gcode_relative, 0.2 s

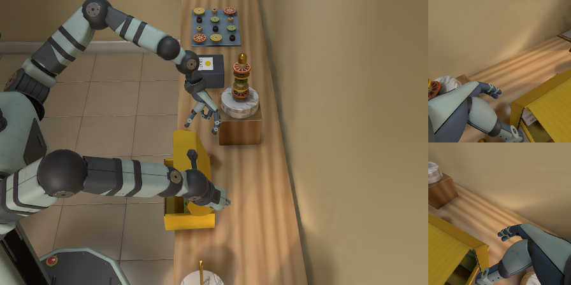R 568 -95 187, -33 47 -82, 92 -3 -39, 76, tips 13 -5 105, 20 83 105, 5 83 105, -8 34 56. L 566 166 189, -34 -46 -82, -92 -3 39, 76, tips 13 5 104, 20 -83 105, 6 -84 105, -8 -34 56. Base. Camera 542 -844 1219, 4 68 -74, 100 -6 0

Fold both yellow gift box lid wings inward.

T1 G91 G1 X-8.6 Y7.7 Z6.7 A1.9 B6.8 C-0.5 S76.3
T2 G91 G1 X-10.2 Y-6.3 Z6.3 A-2.2 B6.5 C1.5 S76.1
